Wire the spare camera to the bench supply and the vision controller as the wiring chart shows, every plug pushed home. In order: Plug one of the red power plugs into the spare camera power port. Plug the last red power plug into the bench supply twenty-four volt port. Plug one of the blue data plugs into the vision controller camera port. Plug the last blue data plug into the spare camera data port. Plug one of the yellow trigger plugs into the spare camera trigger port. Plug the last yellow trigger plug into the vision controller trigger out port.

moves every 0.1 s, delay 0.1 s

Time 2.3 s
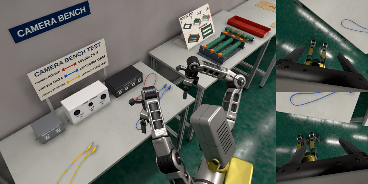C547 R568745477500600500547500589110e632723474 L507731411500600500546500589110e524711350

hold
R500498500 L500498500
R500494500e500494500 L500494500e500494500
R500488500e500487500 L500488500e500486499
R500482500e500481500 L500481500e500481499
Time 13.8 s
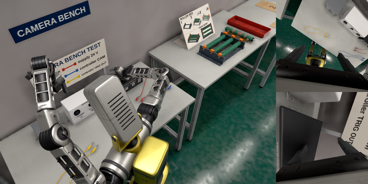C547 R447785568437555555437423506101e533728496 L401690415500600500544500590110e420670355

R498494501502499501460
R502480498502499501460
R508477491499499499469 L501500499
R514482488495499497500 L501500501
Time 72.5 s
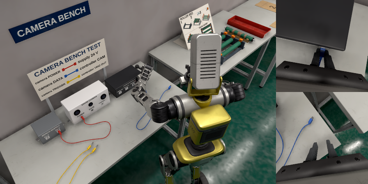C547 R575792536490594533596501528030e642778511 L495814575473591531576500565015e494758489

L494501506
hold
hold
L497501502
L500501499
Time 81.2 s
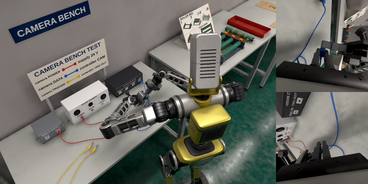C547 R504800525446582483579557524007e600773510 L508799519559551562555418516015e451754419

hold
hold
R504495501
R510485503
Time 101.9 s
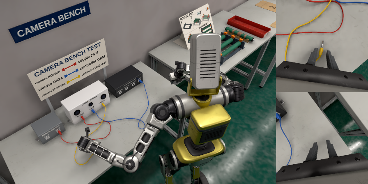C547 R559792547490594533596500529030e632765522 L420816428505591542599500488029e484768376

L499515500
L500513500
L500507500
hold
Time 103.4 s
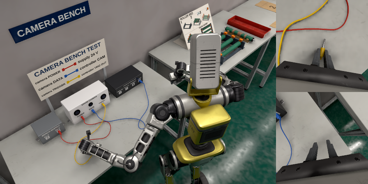C547 R558792547490594533596500529030e632765522 L421818429505591541599500489012e484769376

L519484540501492500500
L523489549501490500500
L524490550500490500500
L524490551500490500500
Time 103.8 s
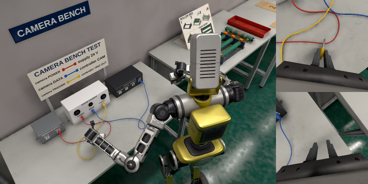C547 R559792547490594533596500529030e632765522 L429812445500591542600500500012e485772377

L524491551501490499500
L524493550501490499500
L524495550500490500500
L524496550500489500500
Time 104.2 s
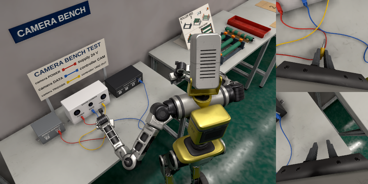C547 R559792547490594533596500529030e632765522 L439809464494591541599500513012e482774382

L524496550501489500500
L524497550501490500500
L524498551501490499500
L524498551500490499500
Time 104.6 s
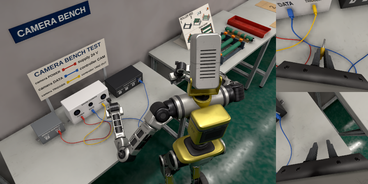C547 R559792547490594533596500529030e632765522 L452807487487591540595501530012e472778400

L524499550500490500500
L524501550501489500500
L525502550501489499500
L525503550500490499500
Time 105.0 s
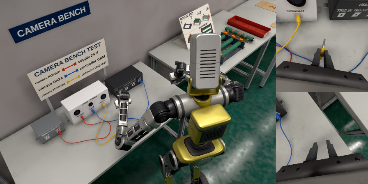C547 R559792547490594533596500529030e632765522 L463807508481591538589500545012e471783423

L525504550500490500500
L525504551501490500500
L524505550501491500500
L519507546500492500500
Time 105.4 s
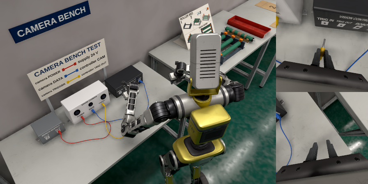C547 R559792547490594533596500529030e632765522 L473809527476591535582500557012e478787442

L512509540500493500500
L503510530501496500500
L495511520501498500500
L494507509
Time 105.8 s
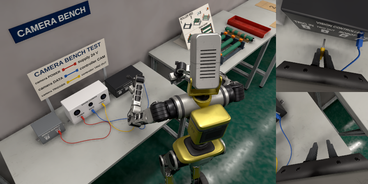C547 R559792547490594533596500529030e632765522 L479812545472591532576501565012e487785460

L497503503
hold
hold
L500500499
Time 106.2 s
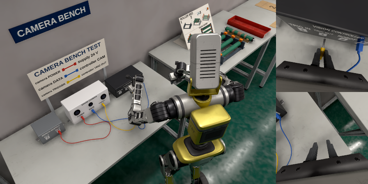C547 R559792547490594533596500529030e632765522 L478814547472591532576500565012e487785460

hold
L499500500
L496500500
L494500500
L494500501
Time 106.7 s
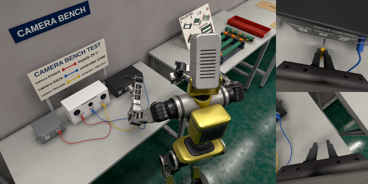C547 R559792547490594533596500529030e632765522 L477814546472591532576500565012e486785460

L495500502
L495500502
L495500502
L495499504
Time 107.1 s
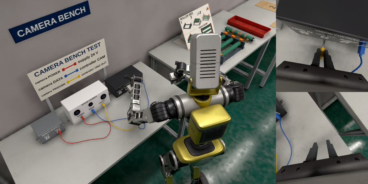C547 R559792547490594533596500529030e632765522 L475814547473591532576500565012e486784460

L496499504
L496500504
L496500504
L496500504
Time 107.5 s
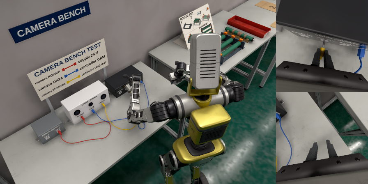C547 R559792547490594533596500529030e632765522 L473814549473591532576500565012e486783461

L496500505
L495500505
L494500506
L495500505
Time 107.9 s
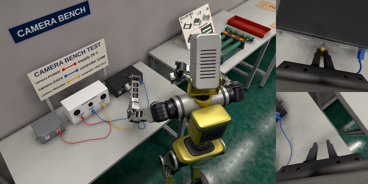C547 R559792547490594533596500529030e632765522 L471814551473591532576500565012e486782464

L495500505
L493500507
L492501508
L492501507
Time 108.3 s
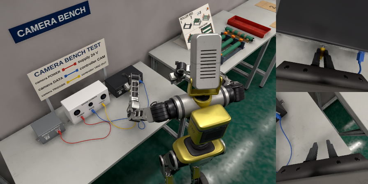C547 R559792547490594533596500529030e632765522 L471814552473591531576500565012e486781465

L493501507
L493501507
hold
hold
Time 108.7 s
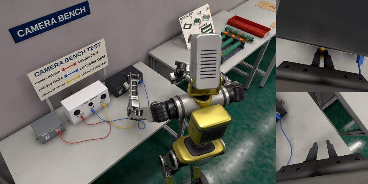C547 R559792547490594533596500529030e632765522 L469813553473591531576500565012e486780466

hold
L497501502
L500501499
L501501498
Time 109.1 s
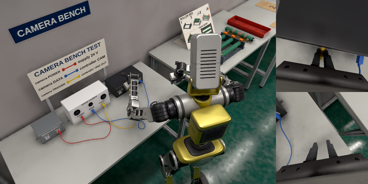C547 R559792547490594533596500529030e632765522 L469814553473591532576500565012e486781465

hold
hold
L501500499500500500517
hold
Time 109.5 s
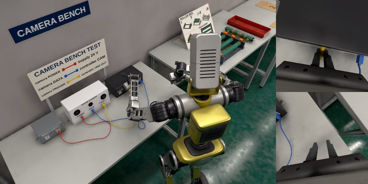C547 R559792547490594533596500529030e632765522 L469814553473591532576500565012e485781465

hold
hold
L500499499
L503491496
L507482493
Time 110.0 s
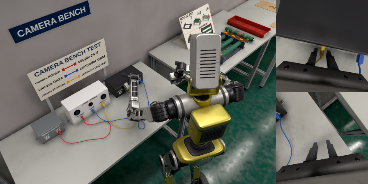C547 R559792547490594533596500529030e632765522 L470813552473591532576500565029e485781464

L513473487
L519468480
L523468475
L525471473
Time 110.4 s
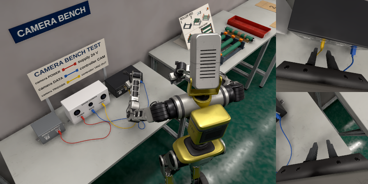C547 R559792547490594533596500529030e632765522 L476801546472590533576500565029e484782462

L526472473
L525473475e498499499
L520479480e481488498
L512487486e471479496
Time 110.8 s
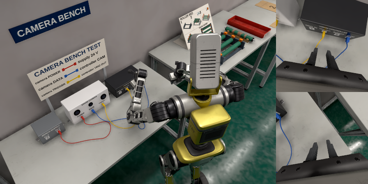C547 R559792547490594533596500529030e632765522 L485791535473590533576499565029e484783461

L505494492e479484497
hold
L501500500
hold
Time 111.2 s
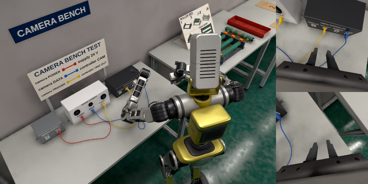C547 R559792547490594533596500529030e632765522 L488787531472590533576500565029e476777460

hold
hold
hold
hold
